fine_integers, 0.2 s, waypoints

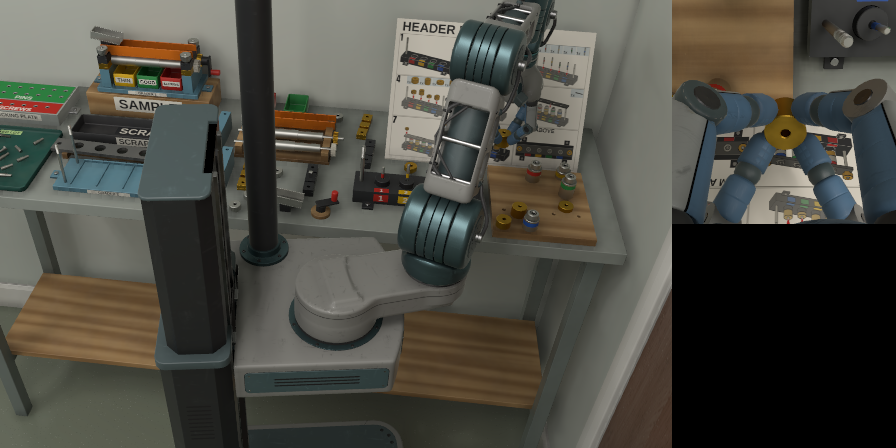R 423 384 141, 0 0 -100, -56 83 0, 24, tips 0 -20 157, 21 0 157, 0 23 157, -22 0 157. Base. Camera -25 -837 963, 7 75 -65, 100 -7 3
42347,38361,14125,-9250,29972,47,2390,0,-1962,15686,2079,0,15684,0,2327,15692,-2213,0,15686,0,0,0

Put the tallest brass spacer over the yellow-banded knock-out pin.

33363,37323,15398,-9382,29967,19,904,0,-928,15193,572,0,14915,0,693,14946,-647,0,14901,-13,1,5
